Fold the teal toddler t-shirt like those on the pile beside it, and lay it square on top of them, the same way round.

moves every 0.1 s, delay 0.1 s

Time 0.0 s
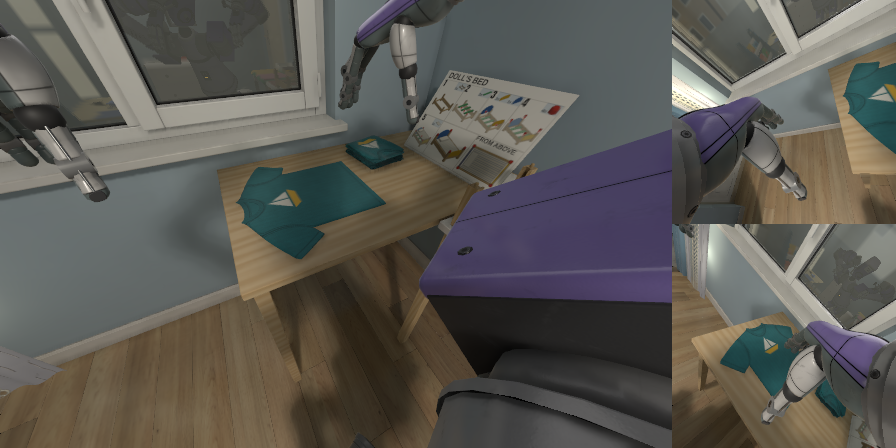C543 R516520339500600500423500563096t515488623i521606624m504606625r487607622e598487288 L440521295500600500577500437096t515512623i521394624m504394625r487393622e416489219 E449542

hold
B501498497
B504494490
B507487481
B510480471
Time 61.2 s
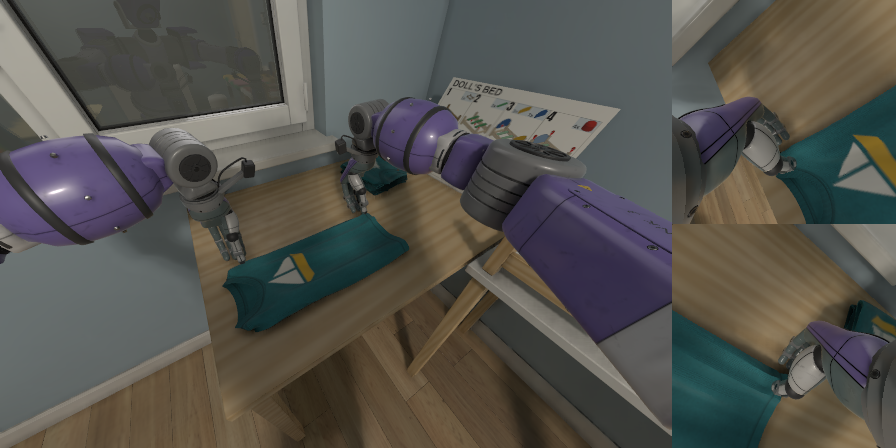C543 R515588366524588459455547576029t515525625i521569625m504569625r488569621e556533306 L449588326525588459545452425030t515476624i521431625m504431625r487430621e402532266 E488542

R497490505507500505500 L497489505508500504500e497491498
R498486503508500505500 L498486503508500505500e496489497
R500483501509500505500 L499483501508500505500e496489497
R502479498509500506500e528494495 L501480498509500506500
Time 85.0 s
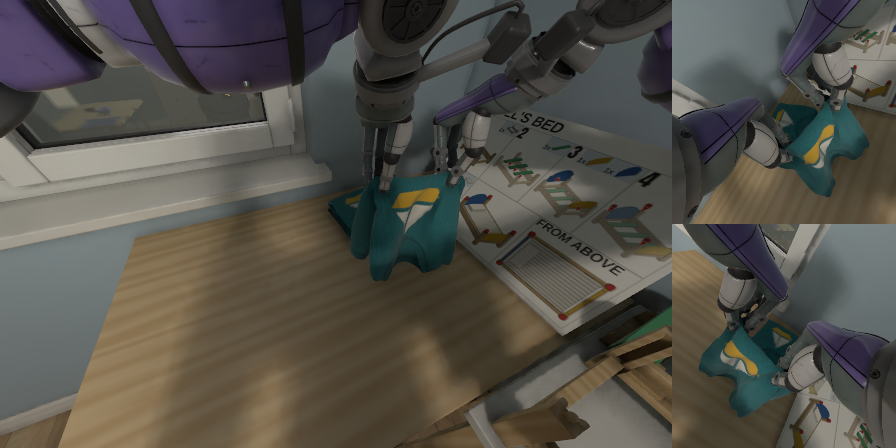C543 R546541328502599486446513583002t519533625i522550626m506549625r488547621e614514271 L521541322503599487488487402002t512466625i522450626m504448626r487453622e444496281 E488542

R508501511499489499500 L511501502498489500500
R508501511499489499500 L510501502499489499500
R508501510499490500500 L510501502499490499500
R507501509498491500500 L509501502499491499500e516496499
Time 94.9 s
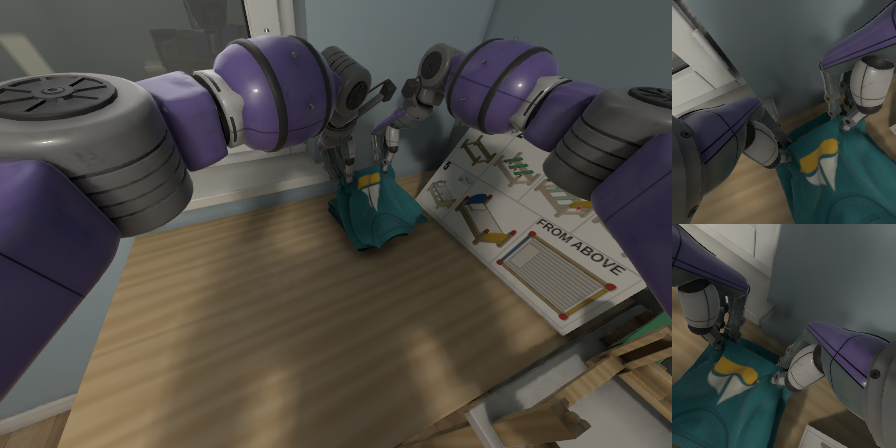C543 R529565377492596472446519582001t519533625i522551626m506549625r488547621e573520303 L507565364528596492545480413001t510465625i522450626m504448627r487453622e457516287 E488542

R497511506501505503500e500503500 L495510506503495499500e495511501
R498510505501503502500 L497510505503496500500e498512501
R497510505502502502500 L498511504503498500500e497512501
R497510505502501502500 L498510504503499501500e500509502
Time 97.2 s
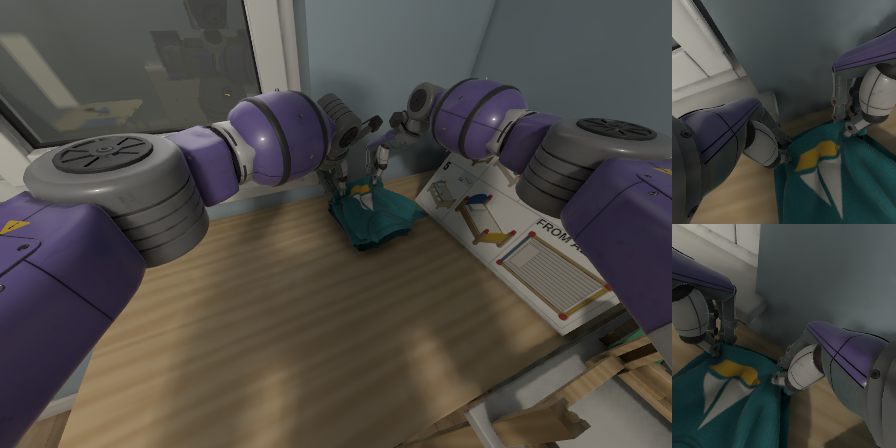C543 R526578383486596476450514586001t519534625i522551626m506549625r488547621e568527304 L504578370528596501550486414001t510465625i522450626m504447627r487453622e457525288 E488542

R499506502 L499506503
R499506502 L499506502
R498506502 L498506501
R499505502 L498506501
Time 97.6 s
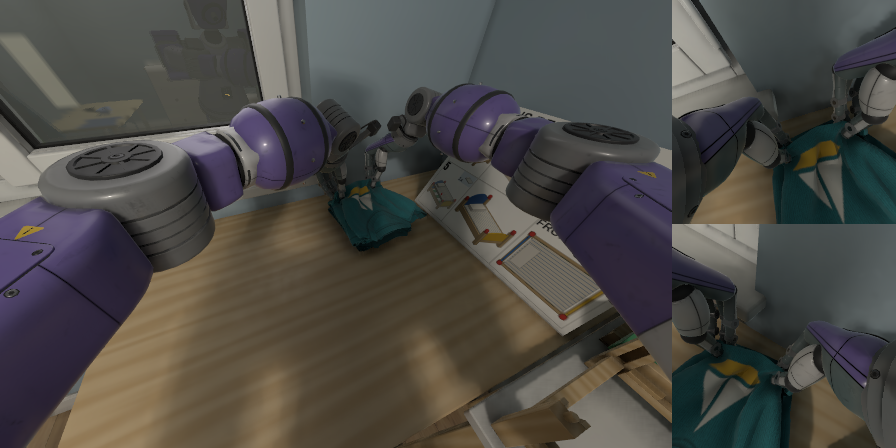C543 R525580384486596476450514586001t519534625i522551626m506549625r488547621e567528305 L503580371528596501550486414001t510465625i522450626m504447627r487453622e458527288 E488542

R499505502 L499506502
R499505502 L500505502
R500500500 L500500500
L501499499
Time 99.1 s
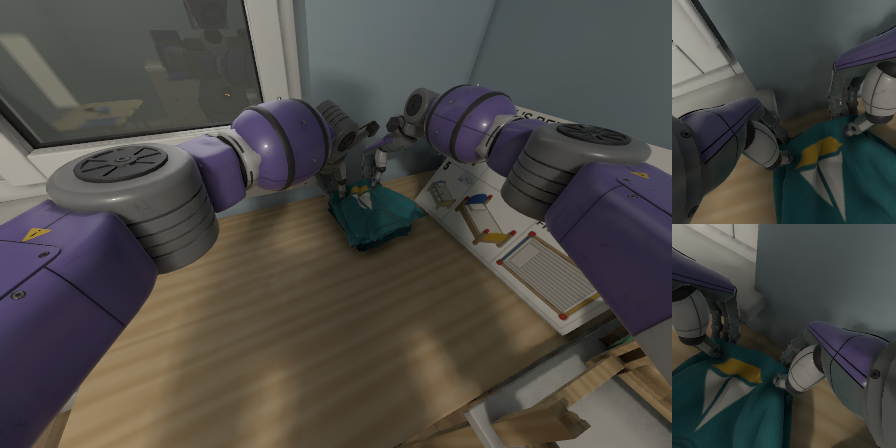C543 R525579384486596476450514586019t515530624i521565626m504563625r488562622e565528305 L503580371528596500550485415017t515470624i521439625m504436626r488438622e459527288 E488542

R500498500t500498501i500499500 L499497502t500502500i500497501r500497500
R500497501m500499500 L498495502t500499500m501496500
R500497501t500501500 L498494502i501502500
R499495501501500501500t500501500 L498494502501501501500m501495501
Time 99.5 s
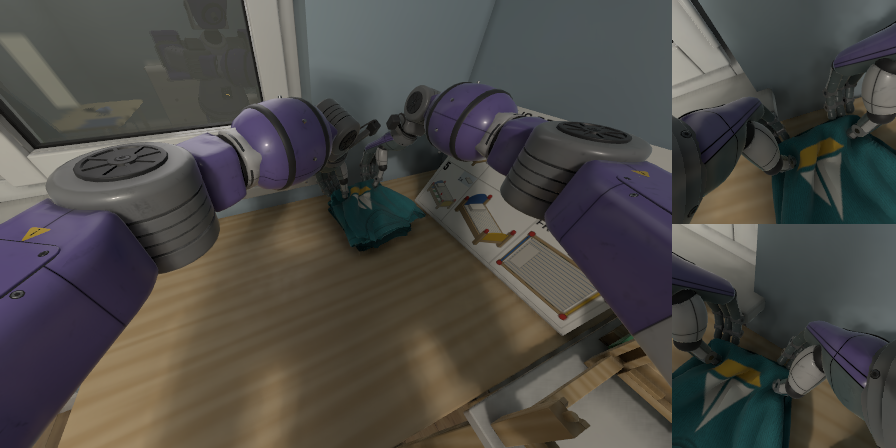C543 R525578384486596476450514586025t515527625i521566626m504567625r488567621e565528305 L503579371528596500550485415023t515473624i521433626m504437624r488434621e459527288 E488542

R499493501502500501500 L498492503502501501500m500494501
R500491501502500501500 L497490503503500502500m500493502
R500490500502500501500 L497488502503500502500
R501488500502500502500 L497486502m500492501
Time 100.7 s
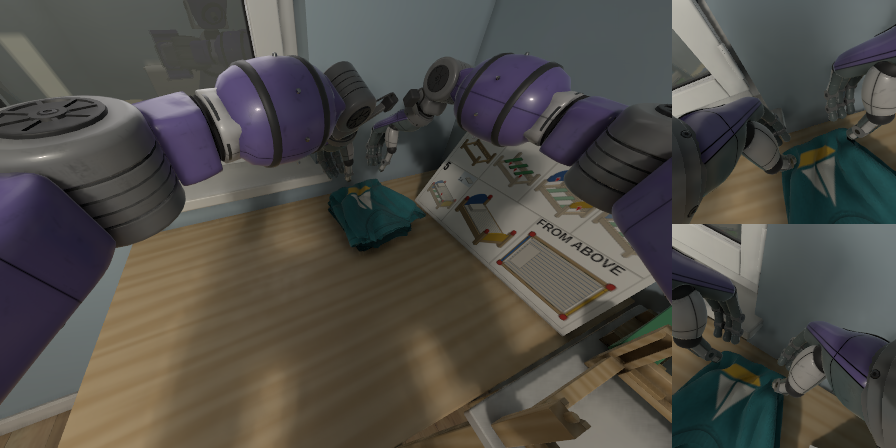C543 R528562379480597487450501587023t515528625i521566626m504566625r488567621e586522297 L506563366521597511550499413023t515472624i521435625m504434626r488434621e452516287 E488542

R514488476 L514487476e496488498
R513490477 L513490477
R512494479 L512494479
R509496484 L510496484
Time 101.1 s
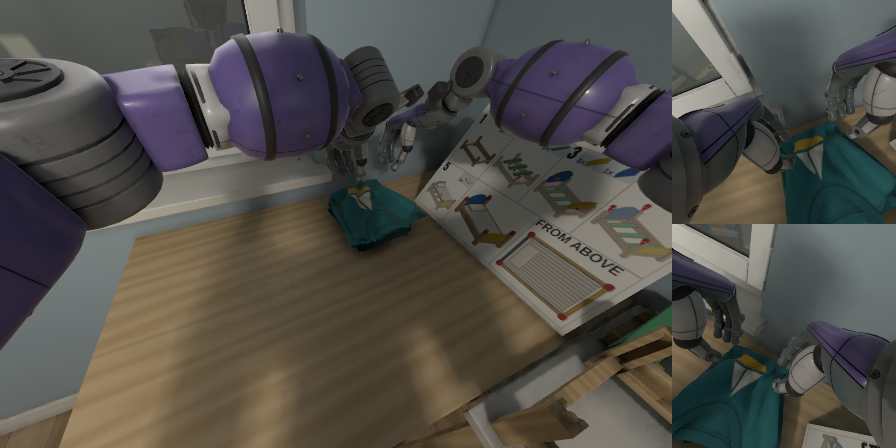C543 R534558369479597489450499587023t515528625i521566626m504566625r488567621e597520290 L512558356521597513550500414023t515472624i521435625m504434626r488434621e451512286 E488542

R507498488 L507498489
L504500494
R501500498
R500500500
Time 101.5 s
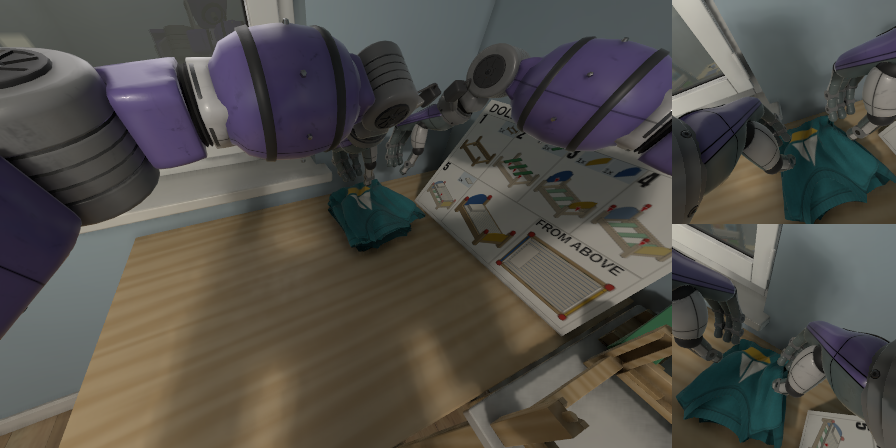C543 R536557365479597489450499587023t515528625i521566626m504566625r488567621e599520288 L514557352521597512550500414023t515472624i521435625m504434626r488434621e451511286 E488542

hold
R501500500 L499500499
R506500498501500498500 L496501495500499500500
R512501496501501496500 L493502491500498500500
R516501494502502495500 L490503487500498500500
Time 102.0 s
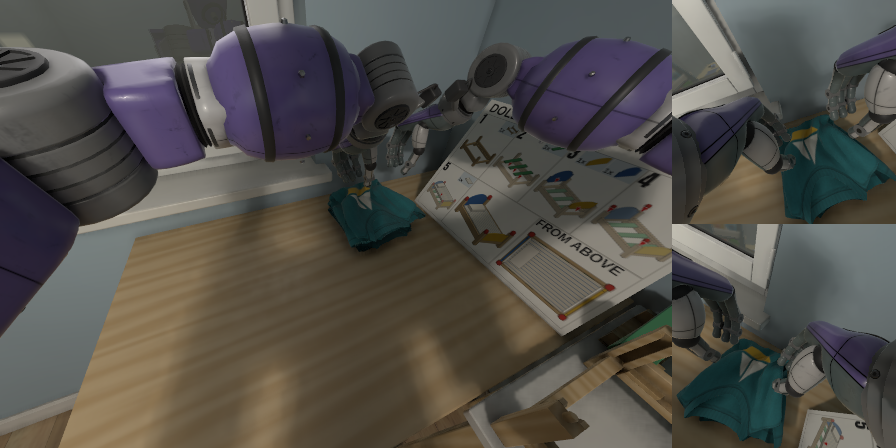C543 R538557364480597489450500587023t515528625i521566626m504566625r488567621e601520287 L513557351521597512551500414023t515472624i521435625m504434626r488434621e449511286 E488542

R518503493502503495500 L489505485500498500500
R520505493503503495500 L488507484500497500500
R521507492503503494500 L488509484499497500500
R521508492503503494500 L488510484499497500500e486499497
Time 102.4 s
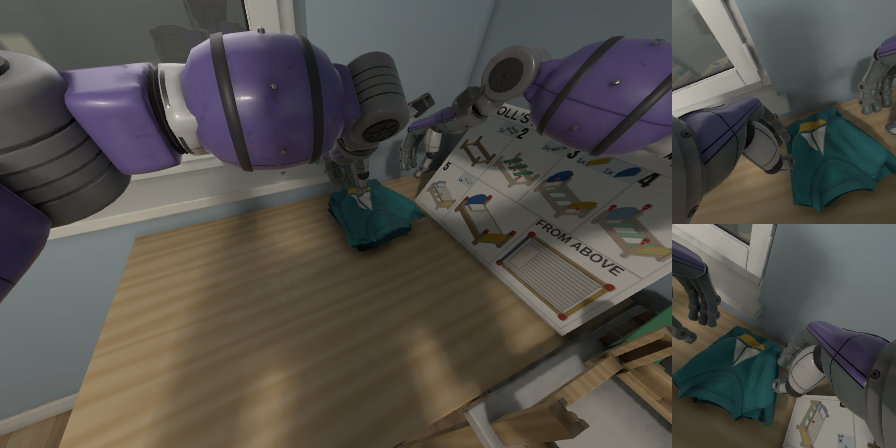C543 R546558362487599493454500589023t515528625i521566626m504566625r488567621e606520282 L509560345521597514554500416023t515472624i521435625m504434626r488434621e443512285 E488542

R520509492503503494500e512500487 L489512484500497500500
R519511492503503494500 L491513485500496501500
R518512492503503494500 L492515486499496501500
R518517492502503493500 L493518486499497500500
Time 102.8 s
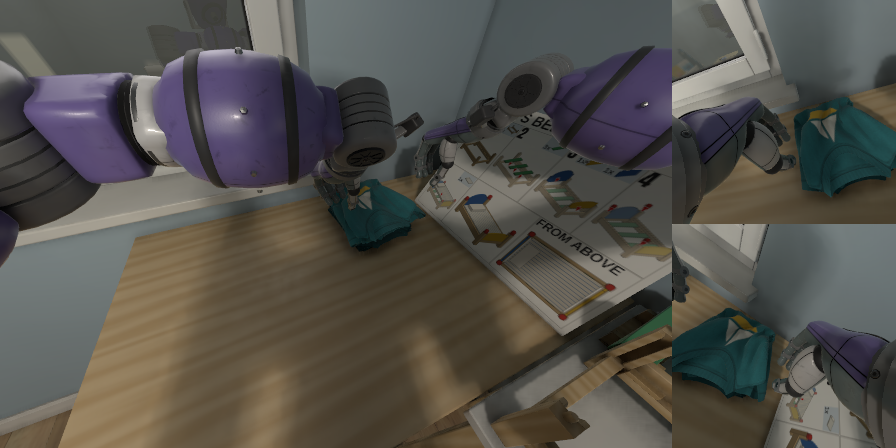C543 R555562358496600498458500591023t515528625i521566626m504566625r488567621e611521276 L504565338519597514558500419023t515472624i521435625m504434626r488434621e439513285 E488542

R516518493502503493500 L494518487500497500500
R515521493503503493500 L495521488500497500500
R513522494503503495500 L497523490500497500500
R510524496501502496500 L498523493
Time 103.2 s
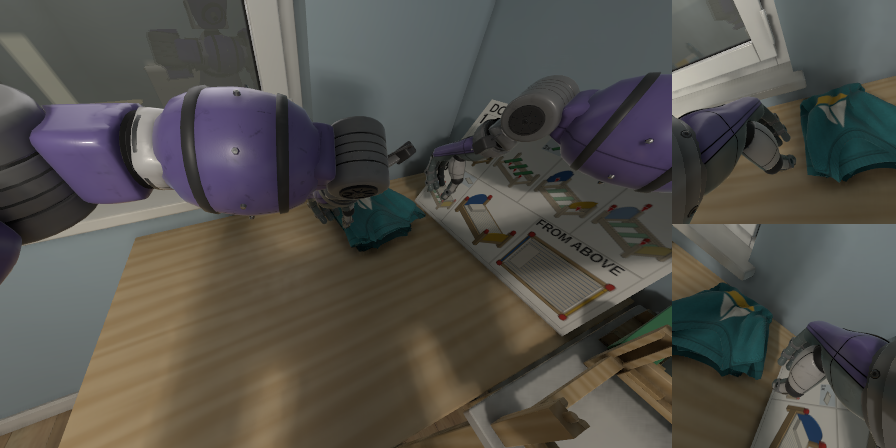C543 R562570356505600502462500593023t515528625i521566626m504566625r488567621e614523272 L502573333519597515562500421023t515472624i521435625m504434626r488434621e436518285 E488542

R505523498500501498500 L499522496
R502521499500501499500 L499520499e501509501
R501520499 L500519500e502507501
R500517500 L500515500
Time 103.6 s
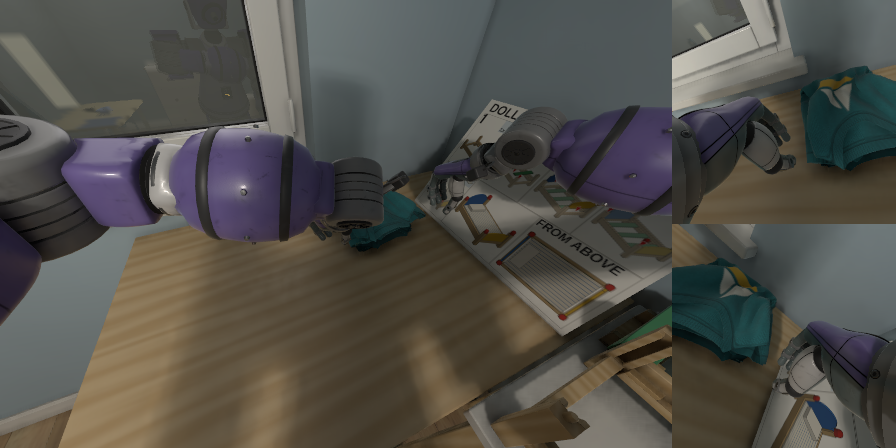C543 R564579355508600502464501593023t515528625i521566626m504566625r488567621e615526271 L501582332519597515563500422023t515472624i521435625m504434626r488434621e437522285 E488542

R499514500 L500513500
R500509500 L500508500500499500500
hold
hold
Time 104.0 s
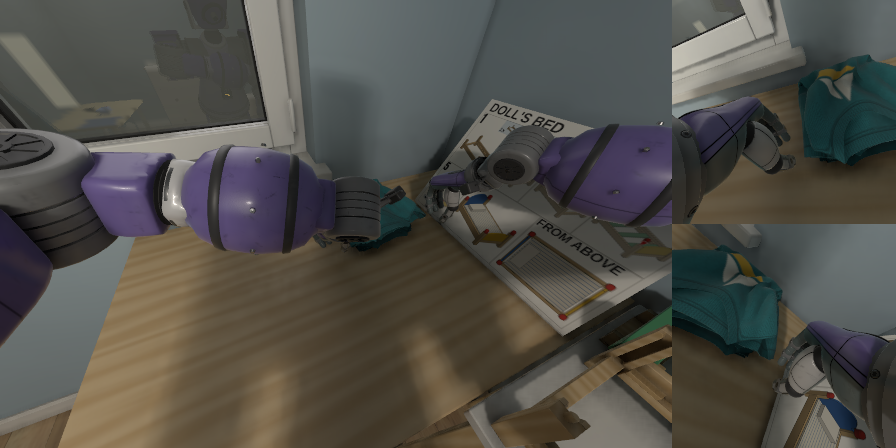C543 R564584355508600503464501593023t515528625i521566626m504566625r488567621e614527272 L502586331519597515563500422023t515472624i521435625m504434626r488434621e437524286 E488542

hold
R499500500
R498501499 L501501501
R496501498501499500500 L502501502
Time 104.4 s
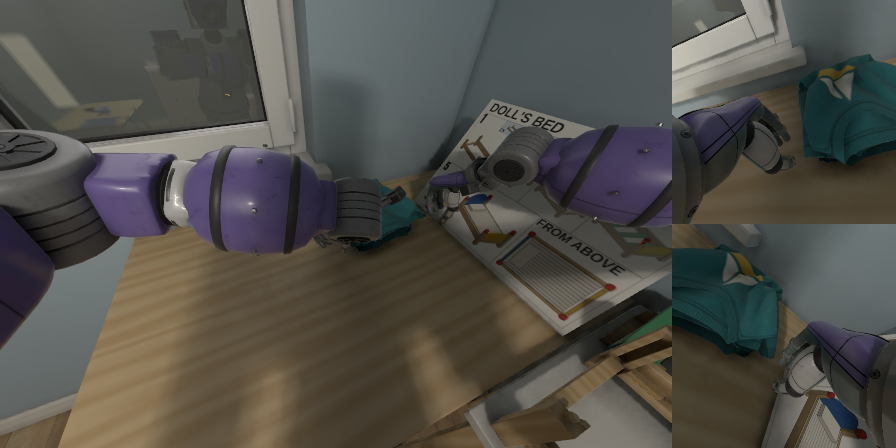C543 R563584354508600503464500593023t515528625i521566626m504566625r488567621e614527272 L502586332519597515563500423023t515472624i521435625m504434626r488434621e438524286 E488542

R495501498 L503501502
R495501498500500501500 L504501502
R495501497 L504501502
R495500497 L504500502
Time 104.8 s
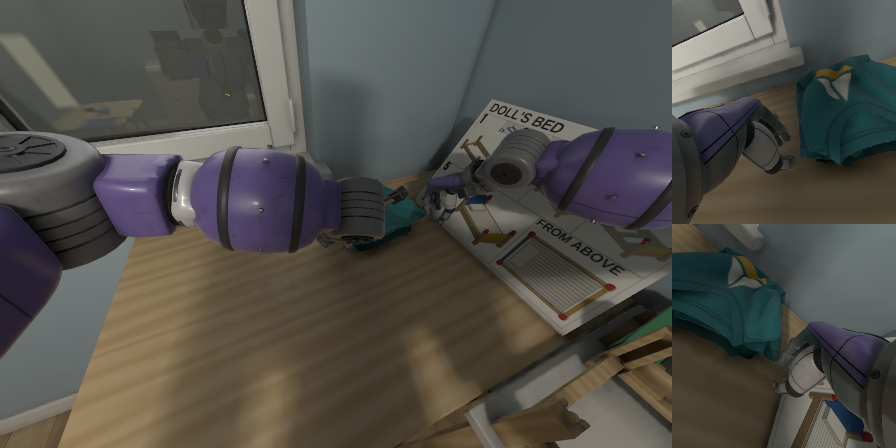C543 R561585353507600503464500593023t515528625i521566626m504566625r488567621e614527272 L503587333519597515563500423023t515472624i521435625m504434626r488434621e439524286 E488542

R495500497500500501500 L504500502
R494500497e499495502 L503500502
R495499497499500501500e500497500 L503501502
R495497497499500501500e500498500 L503500502
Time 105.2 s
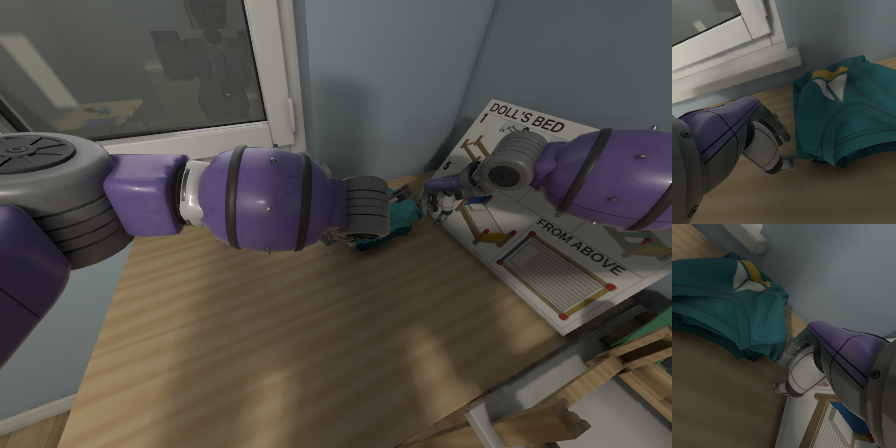C543 R559584352506600503463500593023t515528625i521566626m504566625r488567621e614526272 L504586333519597515563500423023t515472624i521435625m504434626r488434621e441524286 E488542

R496499497499500501500 L504500502
R496498497500500502500 L504500502
R496498497 L504500502
R496497497499500501500 L503499502
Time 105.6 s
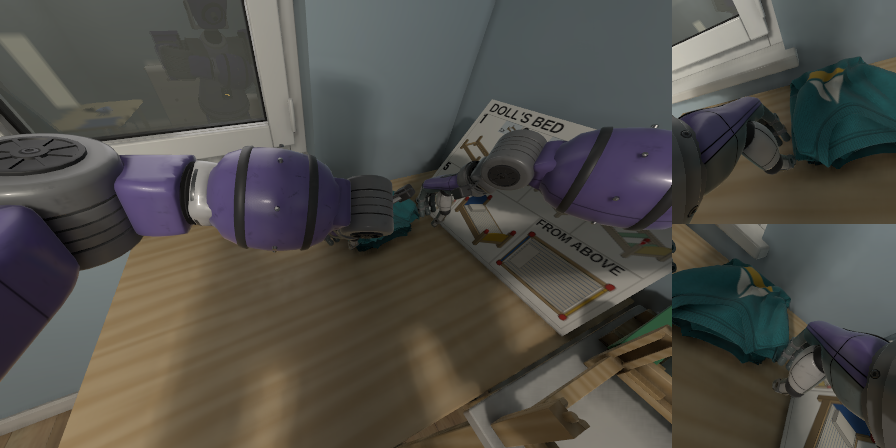C543 R557584351504600502464499593023t515528625i521566626m504566625r488567621e614526272 L506587334519597515563500423023t515472624i521435625m504434626r488434621e442525287 E488542

R495498497499500501500 L503499502
R495497497 L503499502
R496498497500500501500 L504499502
R496498497499500502500 L504499502
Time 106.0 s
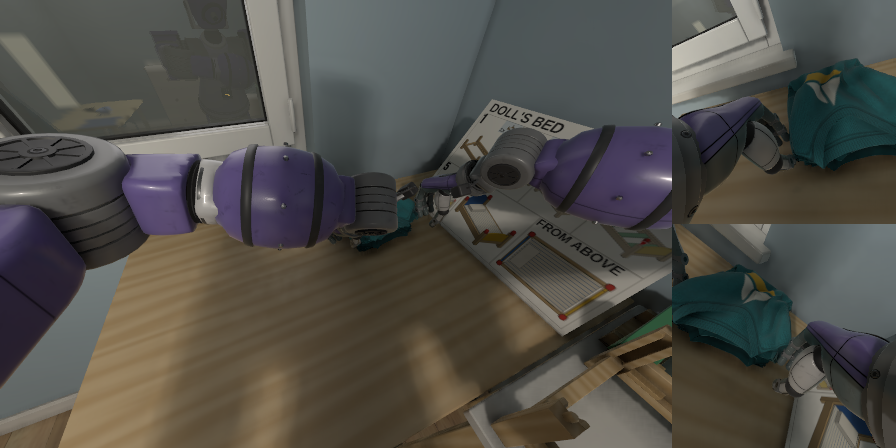C543 R555583350503600501464500593023t515528625i521566626m504566625r488567621e614526272 L507586335519597515563500423023t515472624i521435625m504434626r488434621e444525287 E488542

R496498497 L503498502
R496498496 L503498502
R496498496500500501500 L503498502
R496499497500500502500 L503498502
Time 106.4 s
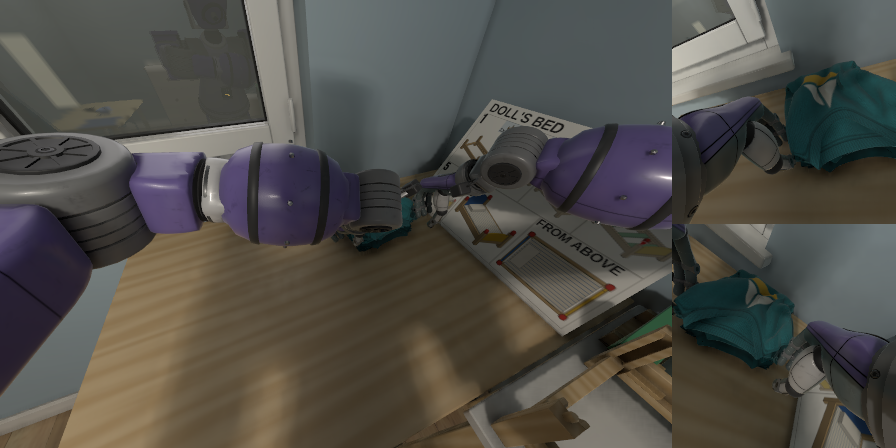C543 R554582348501600501464500593023t515528625i521566626m504566625r488567621e615526272 L509586336519597515563500422023t515472624i521435625m504434626r488434621e445525287 E488542

R495499497 L503498502
R495500496499500501500 L503498502
R496500496499500501500 L503498501
R496500496499500502500 L503498501
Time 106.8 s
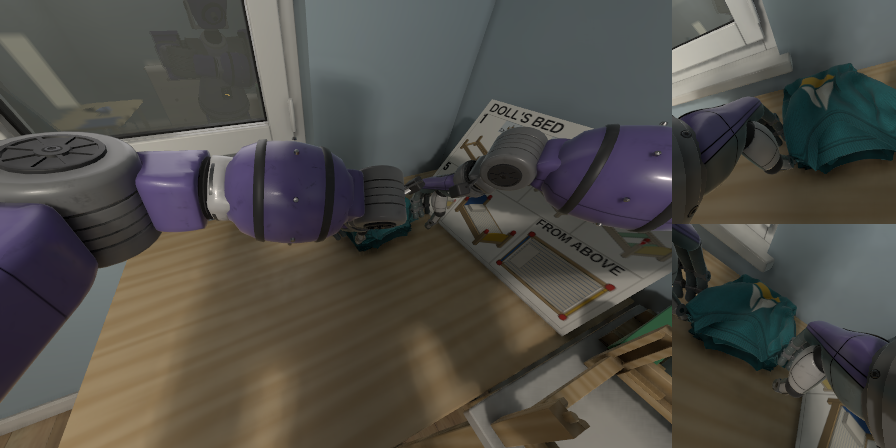C543 R552582347499600500464500593023t515528625i521566626m504566625r488567621e615526271 L510585337519597515563500423023t515472624i521435625m504434626r488434621e446525287 E488542

R496500496 L503498502
R496500496 L503498502
R498500497500500501500
R499500498
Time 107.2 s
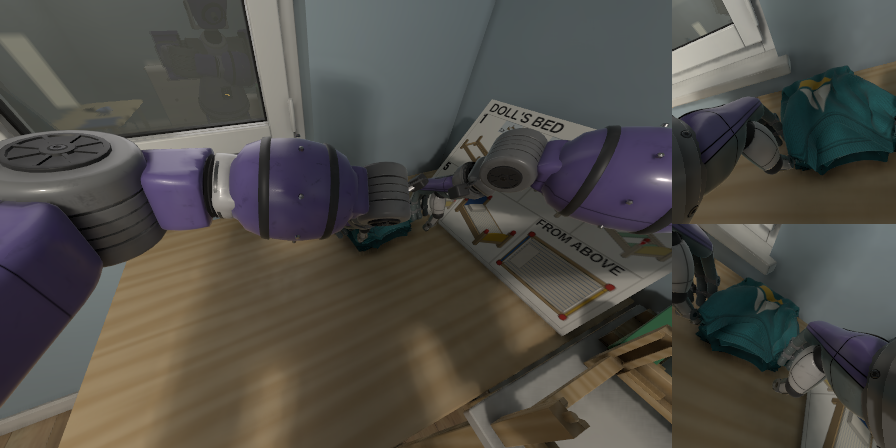C543 R550582345497600499464500593023t515528625i521566626m504566625r488567621e615526271 L511584337519597515563500422023t515472624i521435625m504434626r488434621e447524287 E488542

hold
hold
R502500498499500500500 L497500499499500500500
R504500496 L495500497t500500501e494495499
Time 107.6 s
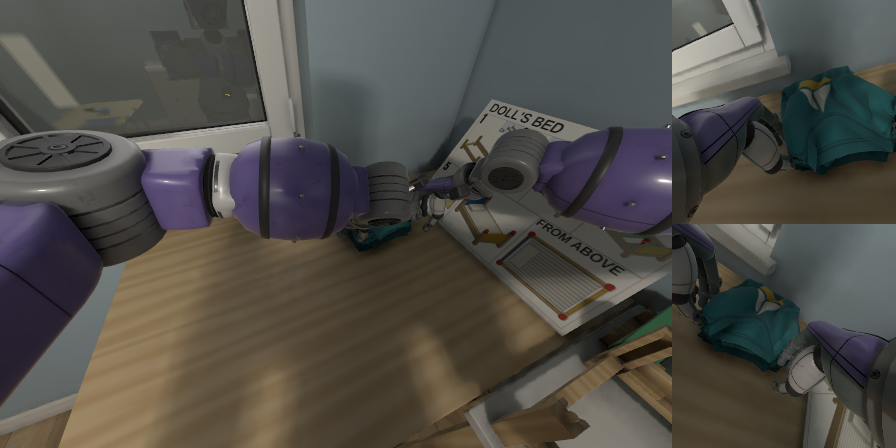C543 R550582345497600499464500593023t515528625i521566626m504566625r488567621e615526271 L511584337519597515563500422023t515472624i521435625m504434626r488434621e447524287 E488542

R505499494 L493500495
R506499494 L492500494
R508498494 L490498493500501500500
R509497494 L490497493t500500499
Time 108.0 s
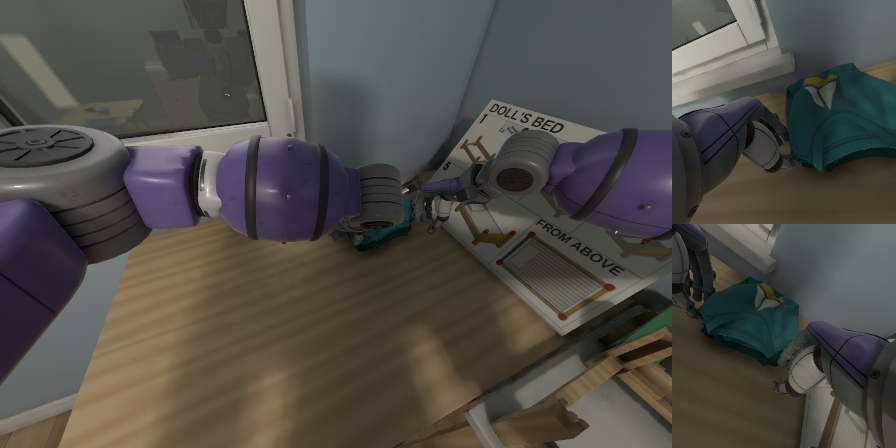C543 R553582342497600499464500593023t515528625i521566626m504566625r488567621e617526268 L507584335519597515563500422023t515472625i521435625m504434626r488434621e443523287 E488542

R509494496 L491495493500501500500
R508492498 L492492493500502500500
R507490500 L494489494
R506488500499499501500 L495488495500502500500
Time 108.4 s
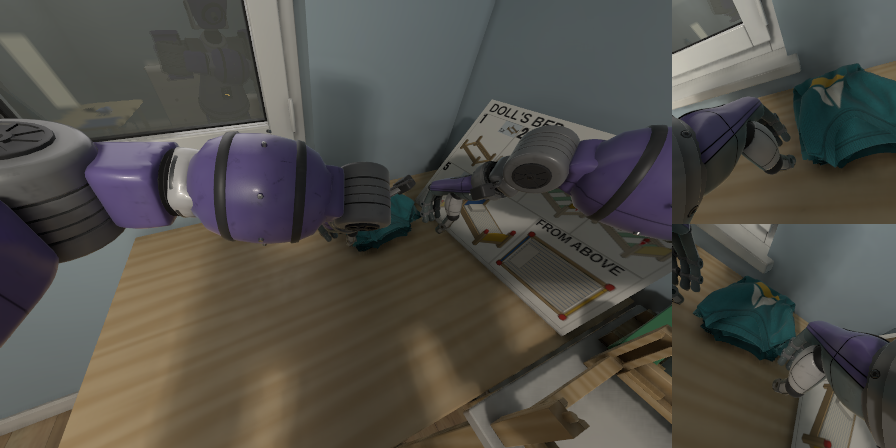C543 R556579341497600499464500593023t515528625i521566626m504566625r488567621e619526265 L504581332519597515561500421023t515472624i521435625m504434626r488434621e438521286 E488542

R506487501 L497486496
R505487502499499501500 L498485497500502500500
R504487502500499501500 L499485498500502500500e497487498
R504487502500499501500 L500486498499502500500e497488498
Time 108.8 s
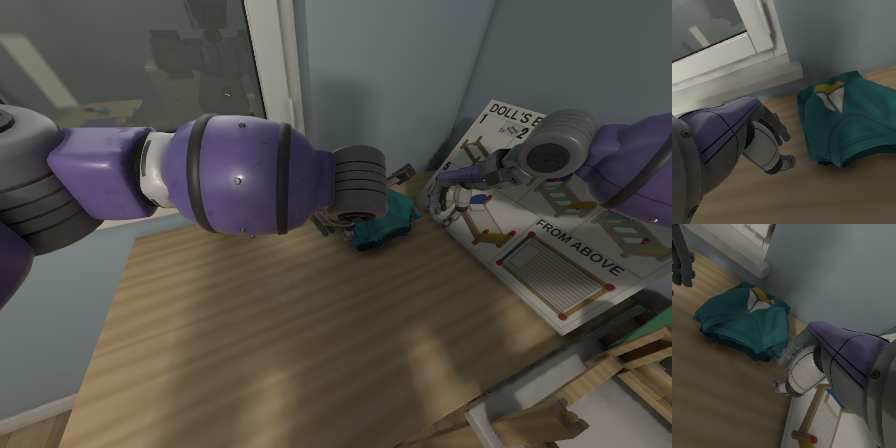C543 R558573341495600498462500593023t515528625i521566626m504566625r488567621e619525263 L503575330520597514559500419023t515472624i521435625m504434626r488434621e436517285 E488542

R504488502 L501486498500502500500
R502489503 L500487499
R501490504500499500500 L500487500500501500500
R501491503 L500489500499501500500
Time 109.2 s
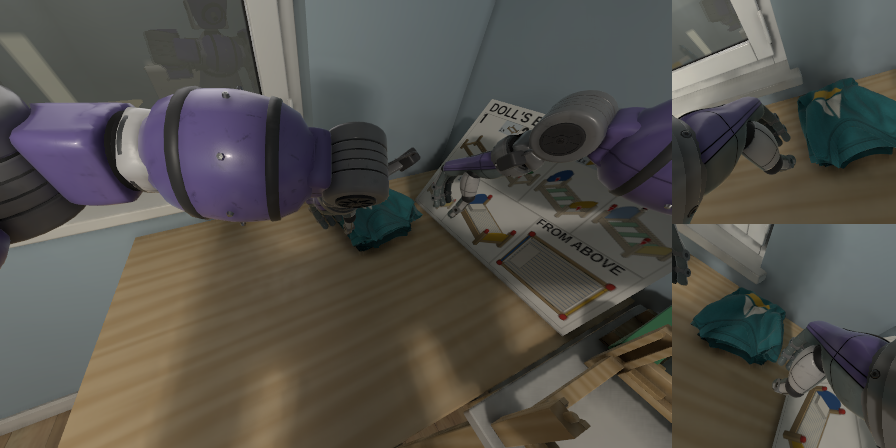C543 R559568343495600497461500592023t515528625i521566626m504566625r488567621e619524264 L503569330520597514557500418023t515472624i521435625m504434626r488434621e435514284 E488542

R502492503499499501500 L500491499
R501493502 L500492499500501500500
R500496501
hold
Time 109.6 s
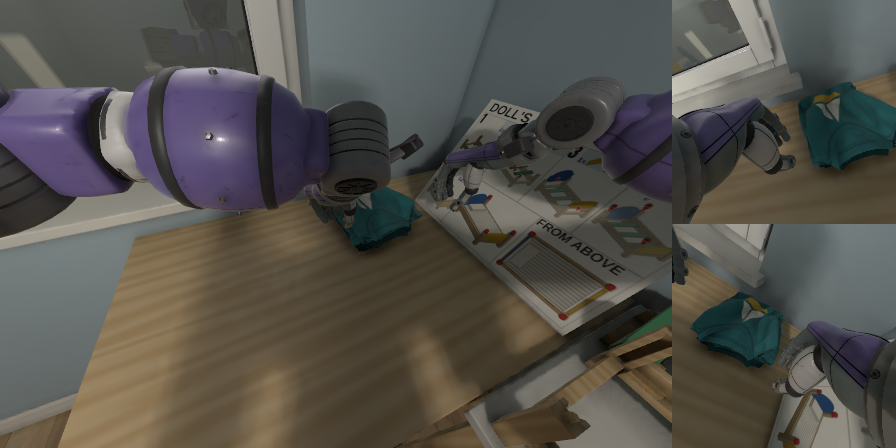C543 R560565343494600496461501592023t515528625i521566626m504566625r488567621e619523264 L503566330520597513556499417023t515472624i521435625m504434626r488434621e435513284 E488542

L500500500
hold
R499500501 L500500501
R496499505500499501500 L501499506500501501500
R492498511500497502500 L502499511501502501500
R488498515500496503500 L503499515501503500500
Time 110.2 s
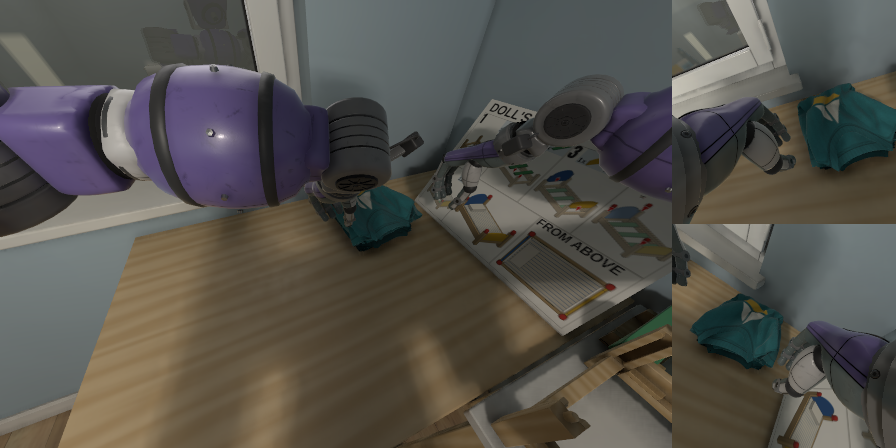C543 R558565345492600496459500591023t515528625i521566626m504566625r488567621e618523266 L503565332520597513555500416023t515472624i521435625m504434626r488434621e435513284 E488542

R485498517499496503500e490495518 L503499517500504500500
R483498519499495503500e487494520 L504499519500504500500
R482498521499495504500 L504499522500504500500
R481500521498495504500 L504500523500504500500
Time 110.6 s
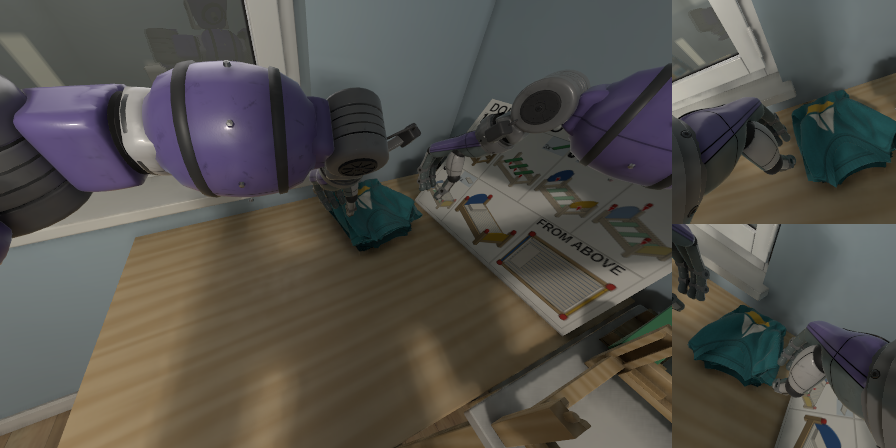C543 R551564353488599494453500588023t515528625i521566626m504566625r488567621e612521275 L505565340520597512550500414023t515472624i521435625m504434626r488434621e438514285 E488542

R479500522498494503500 L504499523500505500500e508501502
R478500523498494503500 L505500524501505499500e509500502
R478500523499494503500 L505500525501505499500
R477502523499494503500 L504502526501505500500
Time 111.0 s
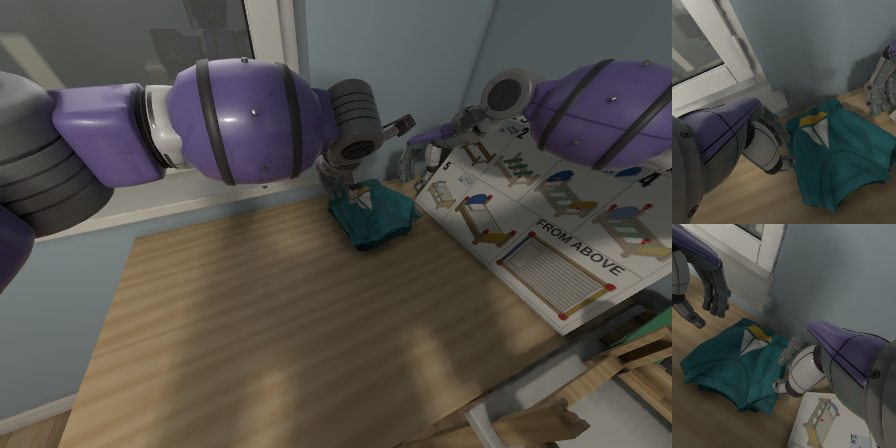C543 R542564362484598489445500584023t515528625i521566626m504566625r488567621e603522285 L507565350521597510544500410023t515472624i521435625m504434626r488434621e441514286 E488542

R476503523498494503500 L504502526501505500500
R477505522498495503500 L504504524500505500500
R480507519499495502500 L504506521500504500500
R483508515500496501500 L504508517501504500500
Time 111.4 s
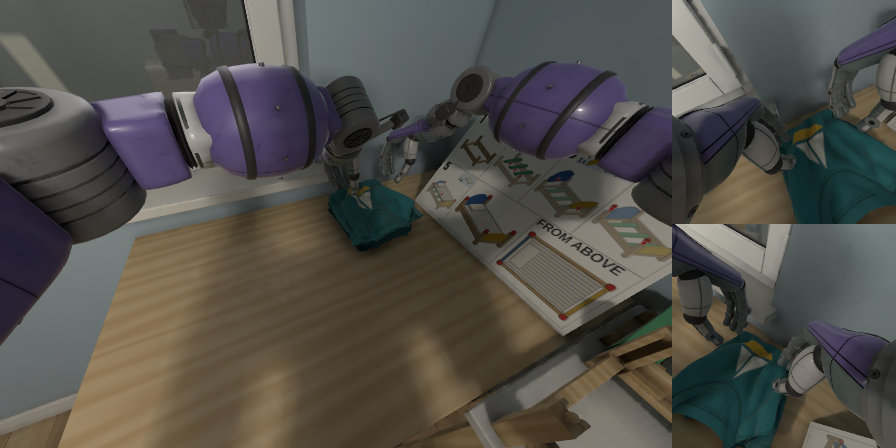C543 R533566371481597485438500579023t515528625i521566626m504566625r488567621e591524295 L509567360522597508538500407023t515472624i521435625m504434626r488434621e447518287 E488542

R486510511500497501500 L503509513
R490513508 L501511509501502500500
R493514506501499500500 L501512506e503514501
R496510503 L501508504e501512500
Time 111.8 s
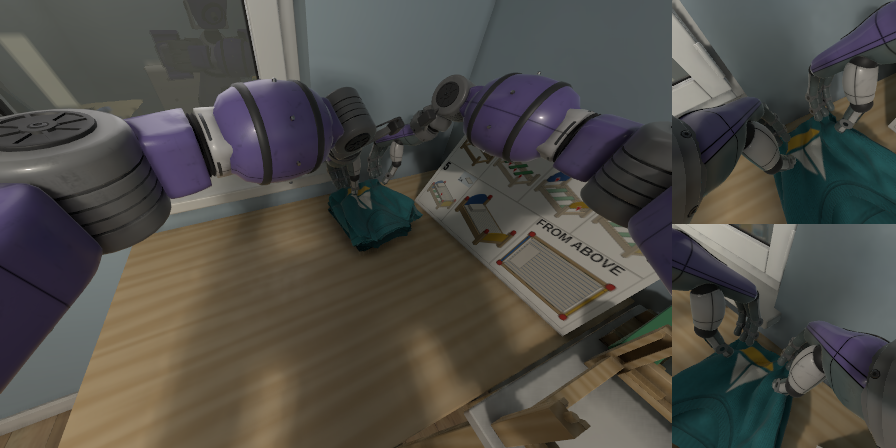C543 R528571375481597485436500577023t515528625i521566626m504566625r488567621e585527298 L510571364522597509534501406023t515472624i521435625m504434626r488434621e449522287 E488542

hold
R500500500500500500500
hold
hold
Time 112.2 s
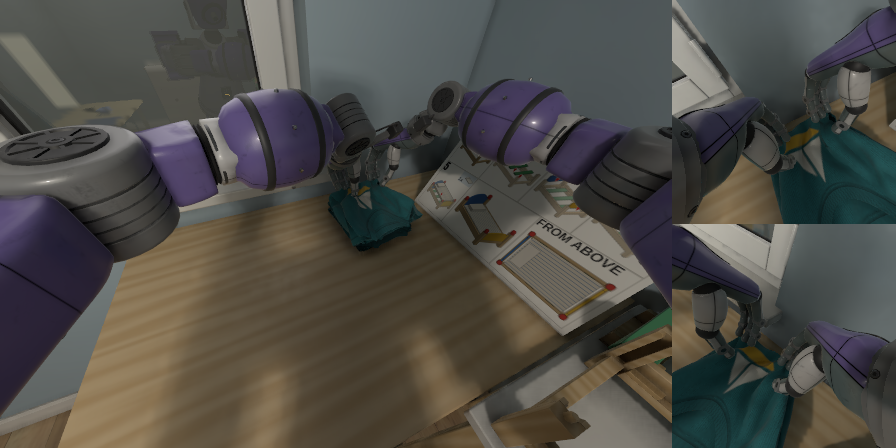C543 R528572375481597485436500576023t515528625i521566626m504566625r488567621e584527298 L510572364522597509534501406023t515472624i521435625m504434626r488434621e450523287 E488542

L499501500
R500502500 L499502499499500499500
R500504501 L498504499
R501505501499500500500 L498506499
R501505501 L498506499
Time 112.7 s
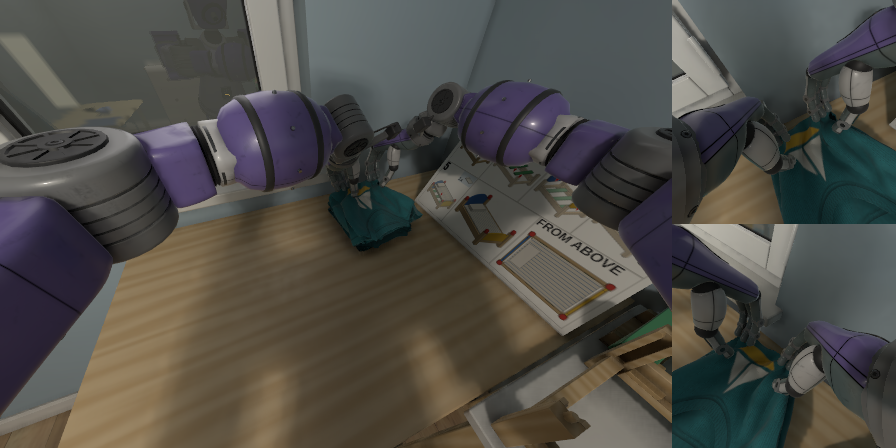C543 R528573376481597485436500576023t515528625i521566626m504566625r488567621e584528299 L509573364523597508535500406023t515472624i521435625m504434626r488434621e449524287 E488542

R501505500 L499506499
R501506501 L499505499
R501506501 L498506499
R501506501 L498506499
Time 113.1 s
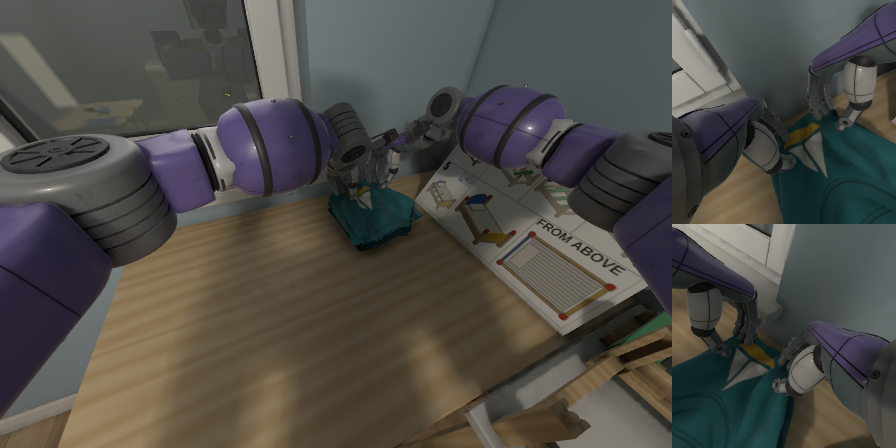C543 R528575376481597484436500576023t515528625i521566626m504566625r488567621e583529299 L509575364523597508534500406023t515472624i521435625m504434626r488434621e448526287 E488542

R501505500 L498506499
R501506500 L498506499
R502506501e499499501 L498506499
R502506501 L498506499
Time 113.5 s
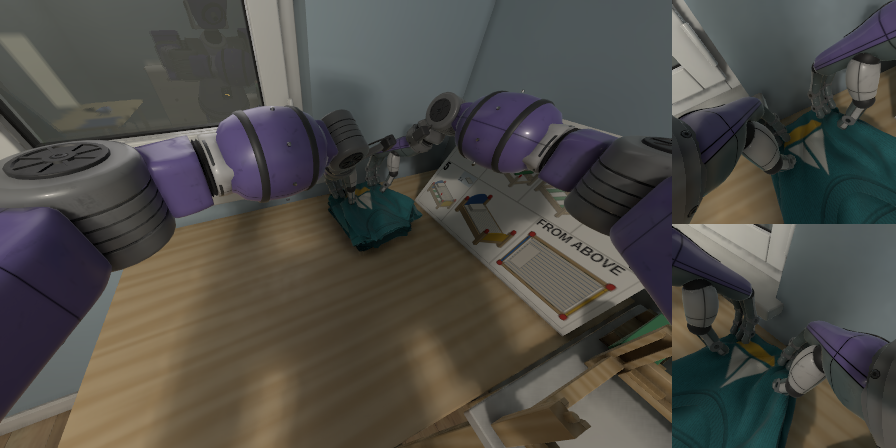C543 R528578376481597484436500576023t515528625i521566626m504566625r488567621e583530299 L508578363523597508534500406023t515472624i521435625m504434626r488434621e447527287 E488542

R501505501 L499505499
R501507500 L499506499
R501506501 L499506499
R501505501 L499505500
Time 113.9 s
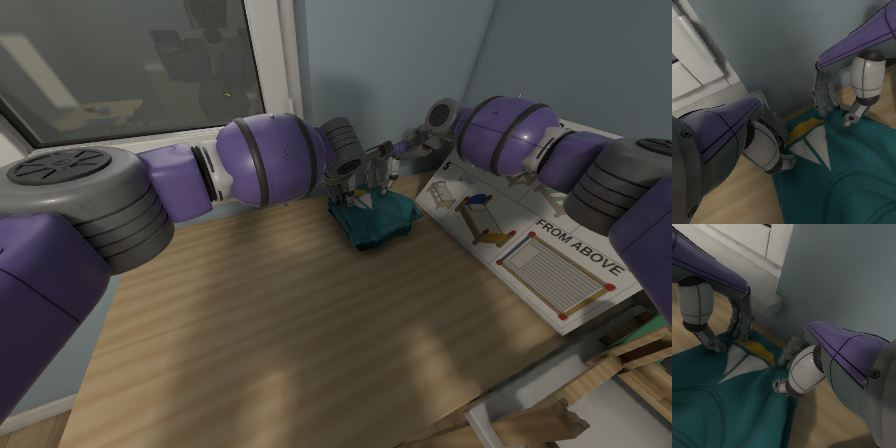C543 R529580376481597484436500576023t515528625i521566626m504566625r488566621e583530299 L507580363523597508535500406023t515472624i521435625m504434626r488434621e446528287 E488542

hold
R500500500 L500500500
Lt499500501
Rm500501501
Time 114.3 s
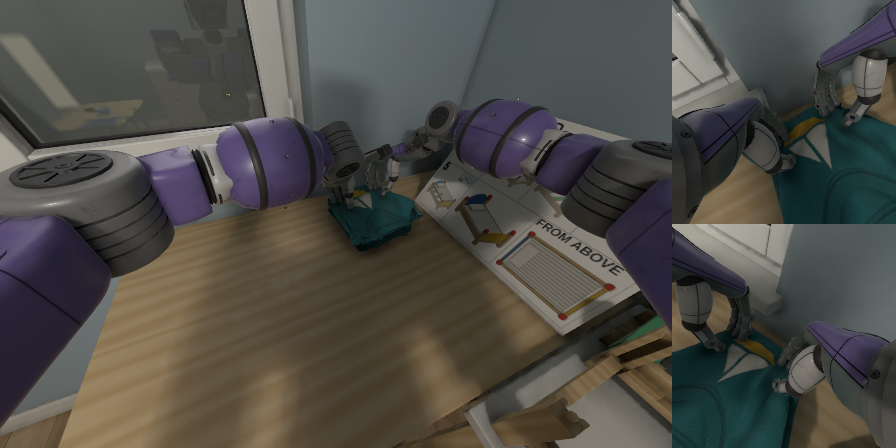C543 R529580376481597484436500576023t515528625i521566626m504565625r488566621e583530299 L507581363523597508534500406022t515472624i521435625m504434625r488434621e446528287 E488542

hold
Rm501501501r500500501 Lt499501500
Li499499501
hold
Rt500500499 Lm499500499
Ri500500499
R500500500t500497499i500503499m499504500r500504500 L500500500t499504500i500497500m499498500r500497500
R500496500t500491500i500510499m499510500r500510500 L500495500t499511500i500491499m500491500r500492500
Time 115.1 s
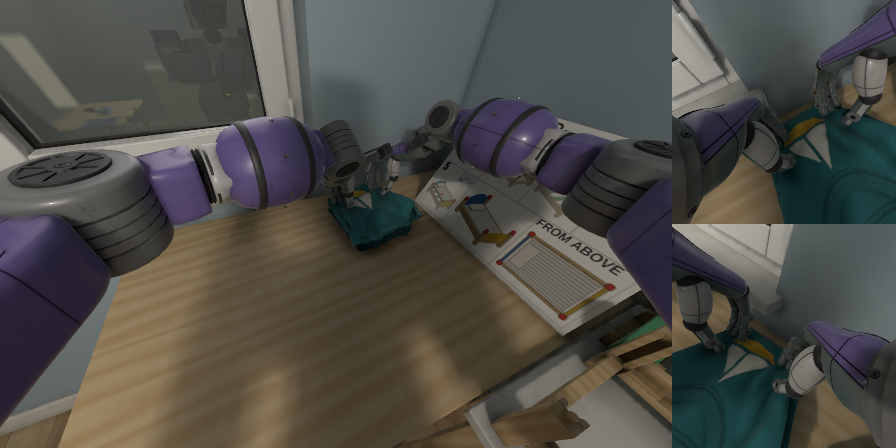C543 R529580376481597484436500576024t515528624i521566625m505566625r488567622e583530299 L507581363523597508534500406023t515472624i520434626m503434625r488433621e446528287 E488542

R500491500t500486501i500517500m499518500r500517499 L500490500t499518499i500484499m500485500r500488500
R500487500t500483501i500521500m500523500r500522498 L500486501t500524498i500478498m501483500r500487501
R500485500t500482500i500517500m500518499r500516499 L500485501t501518499i501482499m501483500r500485501
R500484500t500482500i500515501m500514500r500514500 L500484500t501515500i501485500m501484500r500482500
